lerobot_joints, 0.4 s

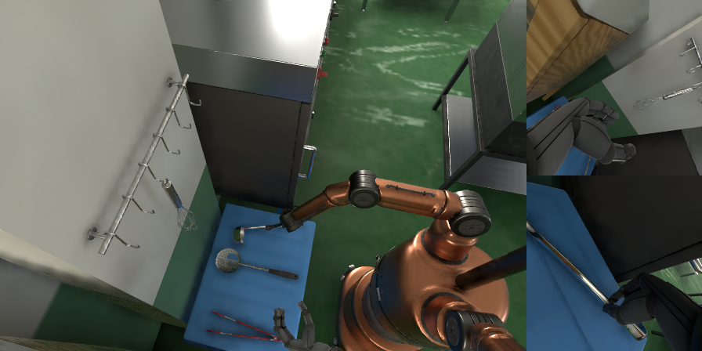R joints -2 80 -2 64 -59 49 123, 587 -153 825, -5 24 -97, 23 -94 -25, 0, tips 13 36 103, 14 45 105, 6 38 53, -8 35 47. L joints 97 5 80 108 72 36 9, 519 253 1387, 48 -87 9, -76 -37 53, 46, tips 12 -10 104, 18 -68 105, 3 -68 105, -11 -69 102. Torso joints 229. Camera 551 364 2175, 12 -48 -87, -97 -23 0
{"right_j1.pos": -1.5, "right_j2.pos": 80.0, "right_j3.pos": -1.9, "right_j4.pos": 63.6, "right_j5.pos": -59.4, "right_j6.pos": 48.6, "right_j7.pos": 122.8, "right_grip.pos": 0, "right_thumb_x.pos": 13.0, "right_thumb_y.pos": 35.6, "right_thumb_z.pos": 103.3, "right_index_x.pos": 13.7, "right_index_y.pos": 45.2, "right_index_z.pos": 105.0, "right_middle_x.pos": 5.7, "right_middle_y.pos": 37.6, "right_middle_z.pos": 52.8, "right_ring_x.pos": -8.2, "right_ring_y.pos": 34.8, "right_ring_z.pos": 47.3, "left_j1.pos": 96.9, "left_j2.pos": 4.8, "left_j3.pos": 79.6, "left_j4.pos": 108.4, "left_j5.pos": 71.6, "left_j6.pos": 36.4, "left_j7.pos": 9.3, "left_grip.pos": 57, "left_thumb_x.pos": 12.4, "left_thumb_y.pos": -9.9, "left_thumb_z.pos": 104.2, "left_index_x.pos": 18.1, "left_index_y.pos": -68.3, "left_index_z.pos": 105.4, "left_middle_x.pos": 3.3, "left_middle_y.pos": -68.4, "left_middle_z.pos": 104.9, "left_ring_x.pos": -10.9, "left_ring_y.pos": -69.4, "left_ring_z.pos": 102.0, "t1.pos": 228.5}

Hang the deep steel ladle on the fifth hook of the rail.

{"right_j1.pos": -3.2, "right_j2.pos": 67.6, "right_j3.pos": 0.4, "right_j4.pos": 75.2, "right_j5.pos": -59.8, "right_j6.pos": 51.7, "right_j7.pos": 123.9, "right_grip.pos": 0, "right_thumb_x.pos": 17.9, "right_thumb_y.pos": 67.9, "right_thumb_z.pos": 83.1, "right_index_x.pos": 21.7, "right_index_y.pos": 12.2, "right_index_z.pos": 81.0, "right_middle_x.pos": 5.7, "right_middle_y.pos": 37.1, "right_middle_z.pos": 53.0, "right_ring_x.pos": -8.2, "right_ring_y.pos": 35.8, "right_ring_z.pos": 47.2, "left_j1.pos": 97.1, "left_j2.pos": 4.6, "left_j3.pos": 79.7, "left_j4.pos": 108.4, "left_j5.pos": 71.6, "left_j6.pos": 36.6, "left_j7.pos": 9.4, "left_grip.pos": 57, "left_thumb_x.pos": 12.6, "left_thumb_y.pos": -9.8, "left_thumb_z.pos": 104.2, "left_index_x.pos": 18.2, "left_index_y.pos": -68.6, "left_index_z.pos": 104.9, "left_middle_x.pos": 3.0, "left_middle_y.pos": -67.9, "left_middle_z.pos": 105.0, "left_ring_x.pos": -11.0, "left_ring_y.pos": -69.4, "left_ring_z.pos": 102.0, "t1.pos": 227.9}
